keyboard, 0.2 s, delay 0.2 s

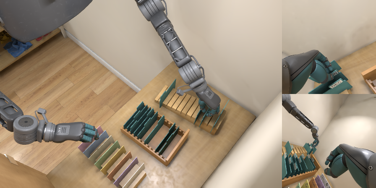R -228 763 284, 50 87 0, 87 -50 1, 10, tips 15 34 124, 24 59 125, 6 59 126, -10 40 66. L 232 890 433, 5 100 -3, -82 6 58, 9, tips 15 -35 124, 24 -59 125, 7 -59 126, -10 -40 66. Base. Camera 1063, -6 86 51, 100 7 0

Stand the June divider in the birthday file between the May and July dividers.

R> x1 L> f1 x9 thumb 0 -3 0 index 0 4 0 middle -1 3 0
